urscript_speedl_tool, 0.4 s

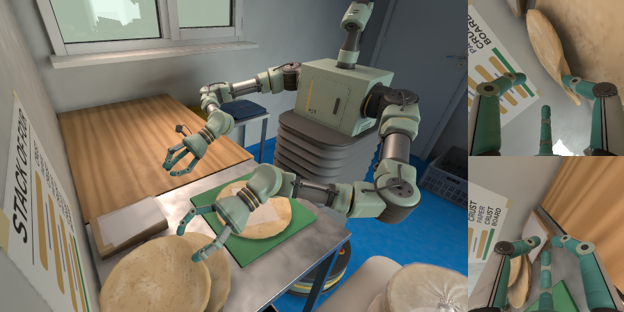R -203 484 648, -71 47 -53, 37 88 28, 21, tips 0 -19 147, 16 9 146, -16 9 146. L -79 477 342, -75 40 -52, 34 91 23, 69, tips 0 38 145, 38 -22 147, -38 -22 147. Base. Camera 583, 1 55 83, 100 -3 0

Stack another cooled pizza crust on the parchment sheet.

speedl(in_tool([0.000, 0.000, 0.000, 0.00, 0.00, 0.00]), a=5) # right
rq_move(216) # right
set_thumb([0.000, 0.000, 0.000]) # right
set_index([0.000, 0.000, 0.000]) # right
set_middle([0.000, 0.000, 0.000]) # right
speedl(in_tool([0.000, -0.010, 0.023, 0.04, 0.01, 0.00]), a=5) # left
rq_move(146) # left
set_thumb([0.000, -0.003, -0.018]) # left
set_index([-0.014, 0.008, -0.020]) # left
set_middle([0.014, 0.009, -0.021]) # left
set_base([0.000, 0.000, 0.000])
